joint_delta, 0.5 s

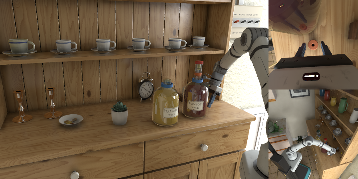R joints 71 44 83 22 62 -122, 321 -543 35, 27 22 -94, 63 -78 0, 53. Torso joints 567. Base. Camera 339 780 521, 30 -90 -31, -95 -31 1

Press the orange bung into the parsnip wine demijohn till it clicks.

R500501500500500500447 B500500500
